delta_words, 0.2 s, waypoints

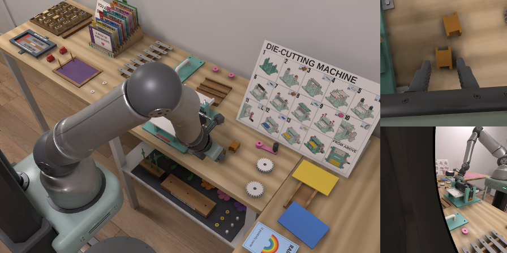R 40 955 741, 35 87 35, 70 0 -71, 41. Camera 981, -4 74 67, 100 5 0

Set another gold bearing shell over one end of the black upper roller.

R right 0 cw 1 close 25
